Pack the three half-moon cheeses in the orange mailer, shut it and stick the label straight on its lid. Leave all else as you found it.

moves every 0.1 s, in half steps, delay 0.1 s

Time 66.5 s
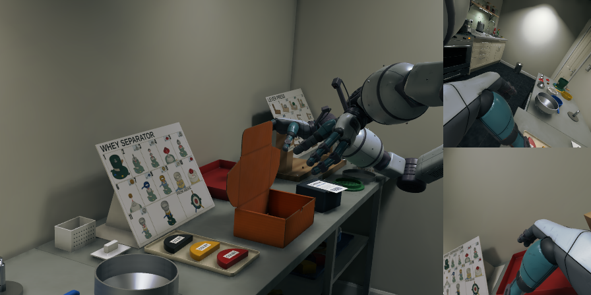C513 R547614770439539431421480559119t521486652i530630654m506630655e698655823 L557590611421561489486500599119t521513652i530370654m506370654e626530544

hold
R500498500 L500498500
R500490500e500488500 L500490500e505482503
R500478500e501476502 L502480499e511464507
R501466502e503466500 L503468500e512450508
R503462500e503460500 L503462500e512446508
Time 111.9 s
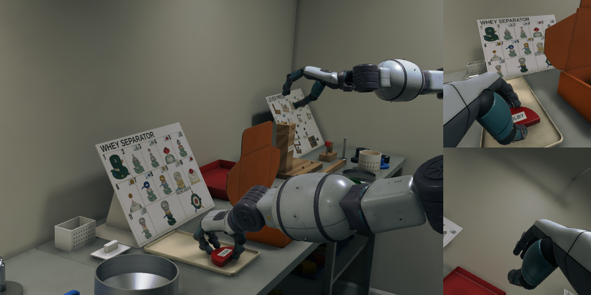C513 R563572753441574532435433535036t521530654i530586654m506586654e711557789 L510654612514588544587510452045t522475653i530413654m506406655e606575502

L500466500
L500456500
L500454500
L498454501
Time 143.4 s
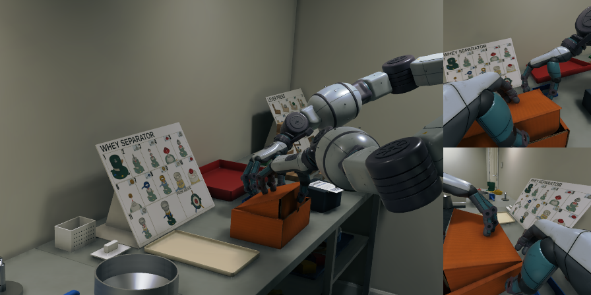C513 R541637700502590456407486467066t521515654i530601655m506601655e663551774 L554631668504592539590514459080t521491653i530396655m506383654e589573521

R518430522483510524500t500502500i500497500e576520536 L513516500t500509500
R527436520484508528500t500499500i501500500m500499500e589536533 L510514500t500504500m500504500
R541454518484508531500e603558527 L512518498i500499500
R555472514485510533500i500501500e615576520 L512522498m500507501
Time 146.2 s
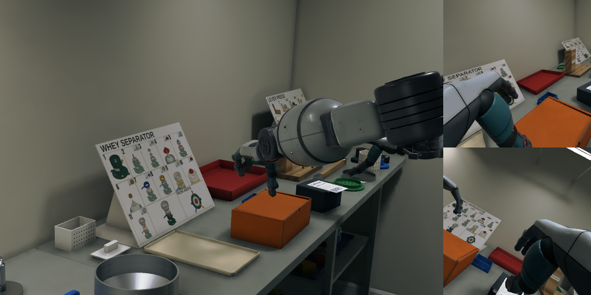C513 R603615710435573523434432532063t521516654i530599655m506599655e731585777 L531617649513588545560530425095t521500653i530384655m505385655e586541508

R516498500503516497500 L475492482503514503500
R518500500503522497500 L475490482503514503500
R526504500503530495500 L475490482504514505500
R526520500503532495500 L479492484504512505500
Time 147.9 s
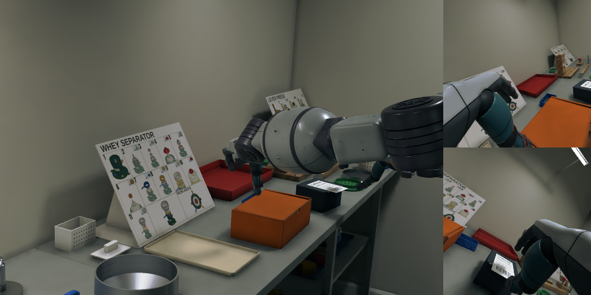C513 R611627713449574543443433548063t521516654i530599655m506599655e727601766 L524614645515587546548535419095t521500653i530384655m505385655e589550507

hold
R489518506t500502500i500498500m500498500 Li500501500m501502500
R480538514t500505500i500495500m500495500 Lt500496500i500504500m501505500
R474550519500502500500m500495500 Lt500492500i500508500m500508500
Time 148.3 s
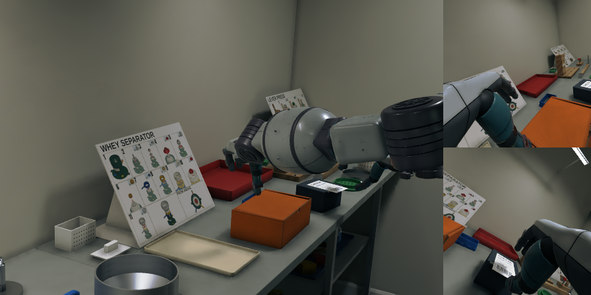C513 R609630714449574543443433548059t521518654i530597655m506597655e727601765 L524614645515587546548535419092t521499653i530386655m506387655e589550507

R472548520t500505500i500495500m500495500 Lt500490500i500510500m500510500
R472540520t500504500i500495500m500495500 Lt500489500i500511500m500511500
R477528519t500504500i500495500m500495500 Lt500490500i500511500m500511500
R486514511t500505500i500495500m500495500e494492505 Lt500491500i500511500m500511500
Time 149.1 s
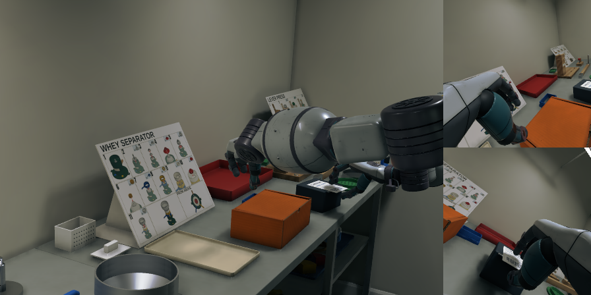C513 R603640718449574544444433549035t522529654i530585655m506584655e725602764 L524614645515587546548535419042t521476654i530413655m506414655e589550507

Rt500506500i500495500m500495500 Lt500489500i500511500m500511500
Rt500506500i500495500m500495500 Lt500489500i500506500m500506500
Rt499506500i500495500m500495500 Lt500496500m500501500
Rt499506500i500495500m500495500 Lt501496499i500505499m500503499
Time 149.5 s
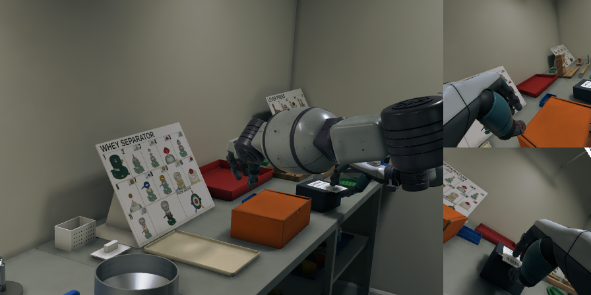C513 R603639718449574544444433549022t522536654i530578655m506578655e725602764 L524614645515587546548535419021t521464654i530422655m506423655e589550507

Rt500506500i500495500m500495500 Lt500499500i500502500m500502500
Rt500506500i500494500m500495500 Lt500495500
Rt500506500i500494500m500495500 Lt500497499i500502499m500501499
Rt500506500i500494500m500495500 Lt500499500i500500499m500500499
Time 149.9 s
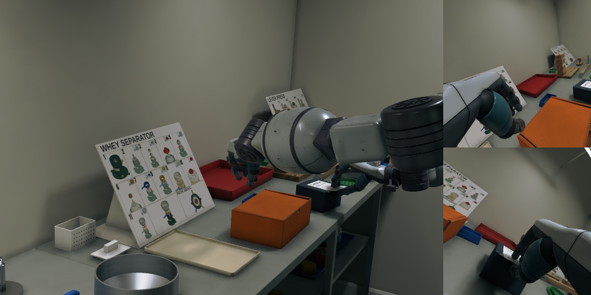C513 R603639718449574544444433549010t521543654i530573655m506573655e725602764 L524614645515587546548535419016t521461653i530425655m506425655e589550507

Rt500506500i500494500m500494500 Lt500499500i500499500
Rt500507499i500499499m500499499 Li500499501m500499501
Rt500506498i500496498m500498498
Rt501507497i500494498m500497498
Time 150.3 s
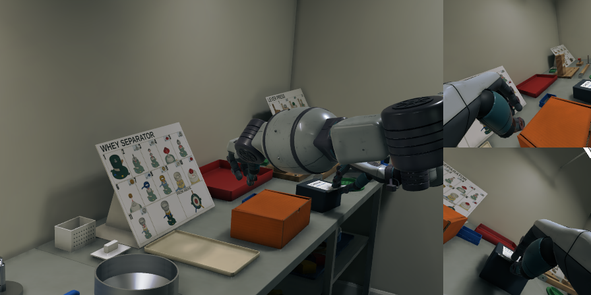C513 R603639718449574544444433549004t521547654i530571655m506571656e725602764 L524614645515587546548535419014t522460653i530425655m506425654e589550507

Ri500493498m500495498
Rt501506498i500492497
R500500500
R500486500501500502500t501506498
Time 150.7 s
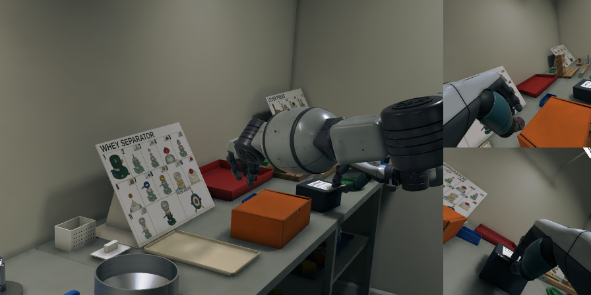C513 R602639718449574544444433548001t521548653i530569655m506570655e725602765 L524614645515587546548535419014t522459653i530425655m506424655e589550507

R500468500503500503500
R500450500504500505500
R502440499505500506500
R505430496506500508500i500497499
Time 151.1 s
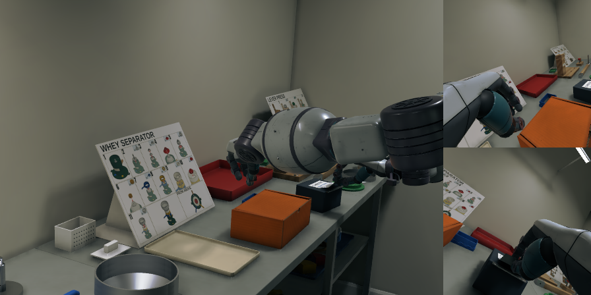C513 R602630719447571546446430547000t522550652i530566654m506568654e725600766 L524614645515587546548535419014t522459653i530425655m506424655e589550507

R508422491509500508500e492488512
R510416487509500511500t500505499e488490510
R506418479509500511500e483498504
R482438463506498511500e462518485
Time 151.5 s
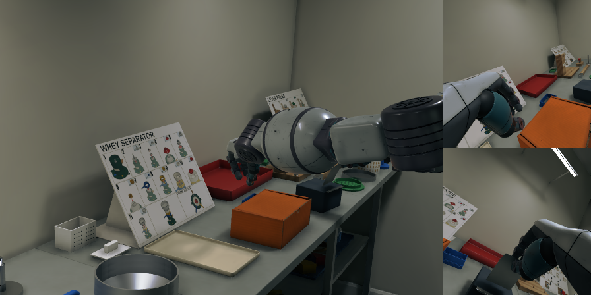C513 R604613716442565549451424542000t522550653i530567654m506568654e723599767 L524614645515587546548535419014t522459653i530425655m506424655e589550507

R451456447502496509500e436534467
R427482436498496507500e421544454
R417494434495494507500e417544446
R414502431494494505500i499495499m500497499e417540444
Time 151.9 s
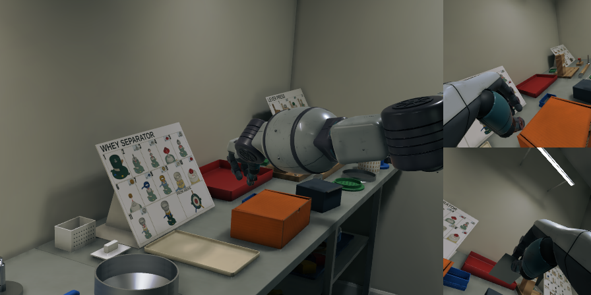C513 R591607704437562547454422542000t522550653i530567654m506568654e708607759 L523614645515587546548535419014t522459653i530425655m506424655e589550507

R416502432494494505500e420534444
R417500431494494505500e420526444
R418504432493494504500e425522443
R416504432493492504500e427520443
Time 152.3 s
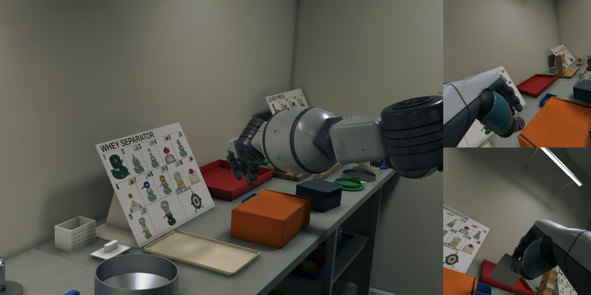C513 R574608690434562542455422544000t522550653i529566654m506568654e691613746 L524614645515587546548535419014t522459653i530425655m506425655e589550507

R416502432494492505500e429516442
R416502432494494505500e430512441
R417502434494494505500e432506439
R419504437494494505500e437504443
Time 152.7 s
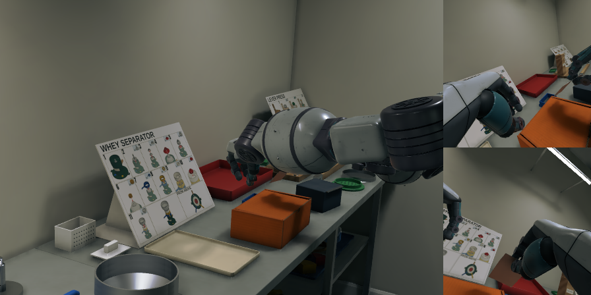C513 R556608675430561537456422545000t522550653i529566654m506568654e676615734 L523614645515587546548535419014t522459653i530425655m506424655e589550507

R429512442493494504500e448504449
R451524460
R476530481498496501500
R493526495
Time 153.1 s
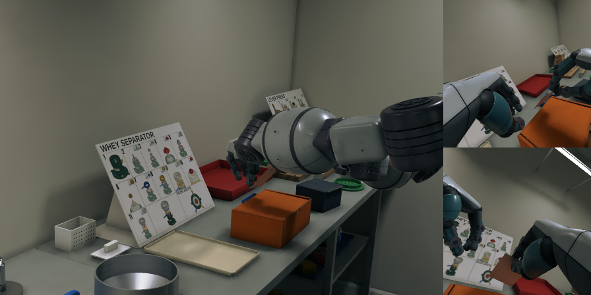C513 R545612666429562534455423546000t522550653i529566654m506568654e669616725 L523614644515587546548535419014t522459653i530425655m506424655e589550507

R501510502t499506498i500495498
R501500502498500501500
hold
hold
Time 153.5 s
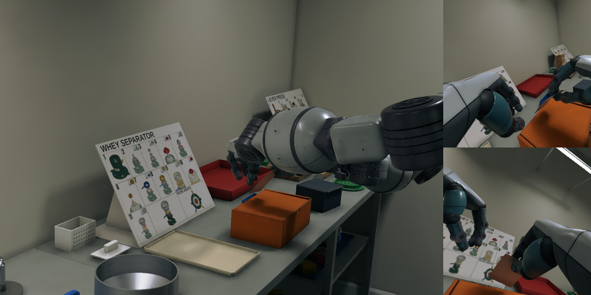C513 R546613666428561533456423546000t521550653i529566654m506568654e670617725 L524614645515587546548535419014t522459653i530425655m506424655e589550507

hold
hold
hold
L502498499
hold
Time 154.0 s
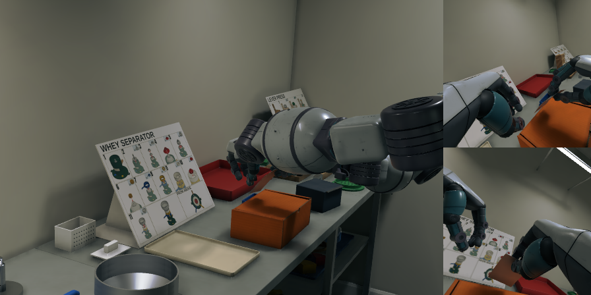C513 R546613666428561533456423546000t521550653i530566654m506568654e670617725 L524614645515587546548535419014t522459653i530425655m506424655e589550507

hold
hold
R500506500506498498500
R500510500509494495500 L500502503
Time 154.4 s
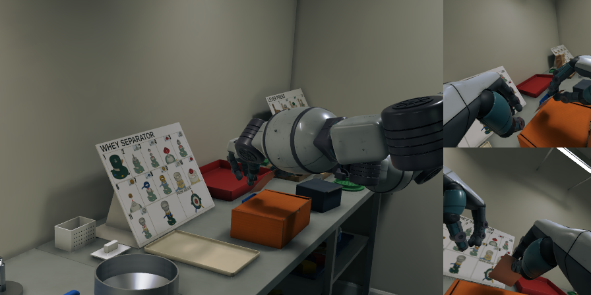C513 R545613666428561533456423546000t521550653i530566654m506568654e670617725 L524614644515587546548535419014t522459653i530425655m506424655e589550507

R500514500511492494500 L504506517
R502516499512492493500 L511510538
R502522499511492494500 L516516557
R503526500507494496500 L518518568
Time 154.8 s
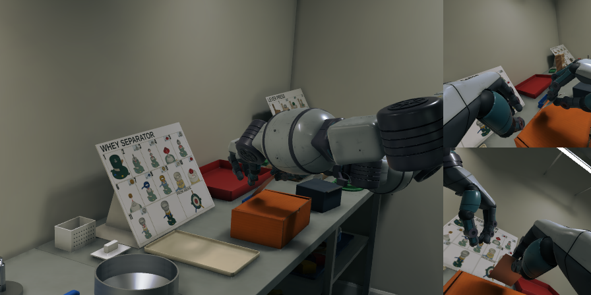C513 R546616666429561535450422537000t521550653i530566654m506568654e670616727 L525615649515587546548535419014t522459653i530425655m506425655e587551509

R510530497 L520520574
R518532490e510506500 L521520576
R520530489 L521520573
R518528490502500499500 L522522570
